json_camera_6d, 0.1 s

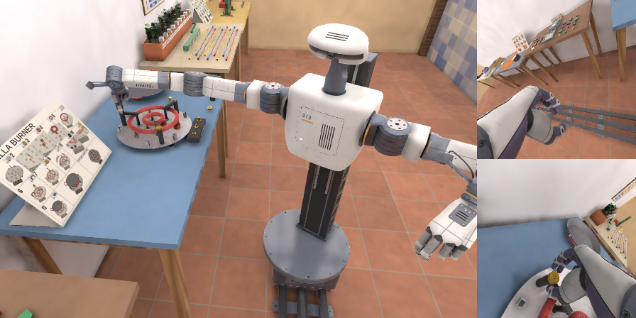R -554 -234 1420, 0 78 62, -38 -57 72, 31, tips 15 24 124, 23 70 125, 6 70 125, -10 41 65, -22 39 59. L 435 204 693, 0 77 63, 83 -35 43, 25, tips 15 -27 124, 24 -67 126, 7 -67 126, -10 -40 66, -21 -40 60. Base. Camera 819, -1 -78 -63
{"right": {"position": [-0.554, -0.234, 1.420], "rotation": [-0.924, 0.238, -0.301, -0.383, -0.573, 0.724], "gripper": 0.031, "thumb": [0.015, 0.024, 0.124], "index": [0.023, 0.070, 0.125], "middle": [0.006, 0.070, 0.125], "ring": [-0.010, 0.041, 0.065], "little": [-0.022, 0.039, 0.059]}, "left": {"position": [0.435, 0.204, 0.693], "rotation": [-0.554, -0.527, 0.644, 0.833, -0.351, 0.429], "gripper": 0.025, "thumb": [0.015, -0.027, 0.124], "index": [0.024, -0.067, 0.126], "middle": [0.007, -0.067, 0.126], "ring": [-0.010, -0.040, 0.066], "little": [-0.021, -0.040, 0.060]}, "base": [0.000, 0.000, 0.000]}

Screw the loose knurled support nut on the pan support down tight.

{"right": {"position": [-0.553, -0.235, 1.421], "rotation": [-0.727, 0.427, -0.537, -0.686, -0.449, 0.572], "gripper": 0.032, "thumb": [0.015, 0.024, 0.125], "index": [0.024, 0.070, 0.125], "middle": [0.006, 0.070, 0.125], "ring": [-0.010, 0.040, 0.066], "little": [-0.021, 0.039, 0.060]}, "left": {"position": [0.435, 0.204, 0.693], "rotation": [-0.554, -0.527, 0.644, 0.833, -0.351, 0.429], "gripper": 0.025, "thumb": [0.015, -0.026, 0.125], "index": [0.024, -0.067, 0.126], "middle": [0.007, -0.067, 0.126], "ring": [-0.010, -0.040, 0.066], "little": [-0.022, -0.040, 0.059]}, "base": [0.000, 0.000, 0.000]}
